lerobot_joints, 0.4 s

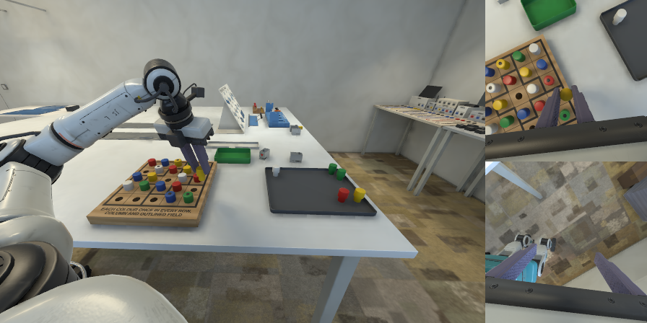R joints 2 139 25 95 -36 104 -158, 327 -339 275, 0 0 -100, 0 -100 0, 128. L joints 91 92 -59 118 -91 104 48, 376 475 112, 32 14 -94, 42 -91 1, 26. Torso joints 378. Base. Head 45 28. Camera 135 64 375, 63 62 -46, 70 -71 0
{"right_j1.pos": 2.4, "right_j2.pos": 139.3, "right_j3.pos": 24.6, "right_j4.pos": 94.6, "right_j5.pos": -36.3, "right_j6.pos": 104.4, "right_j7.pos": -157.7, "right_grip.pos": 100, "left_j1.pos": 90.7, "left_j2.pos": 92.1, "left_j3.pos": -59.4, "left_j4.pos": 117.8, "left_j5.pos": -90.9, "left_j6.pos": 104.5, "left_j7.pos": 48.5, "left_grip.pos": 20, "t1.pos": 377.7, "forward.pos": 0.0, "left.pos": 0.0, "turn_left.pos": 0.0, "pan.pos": 44.6, "tilt.pos": 27.7}

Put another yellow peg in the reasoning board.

{"right_j1.pos": 2.5, "right_j2.pos": 139.4, "right_j3.pos": 24.6, "right_j4.pos": 94.6, "right_j5.pos": -36.3, "right_j6.pos": 104.3, "right_j7.pos": -157.7, "right_grip.pos": 100, "left_j1.pos": 89.2, "left_j2.pos": 98.3, "left_j3.pos": -60.6, "left_j4.pos": 118.5, "left_j5.pos": -90.7, "left_j6.pos": 101.1, "left_j7.pos": 45.3, "left_grip.pos": 13, "t1.pos": 377.7, "forward.pos": 0.0, "left.pos": 0.0, "turn_left.pos": 0.0, "pan.pos": 44.6, "tilt.pos": 27.7}
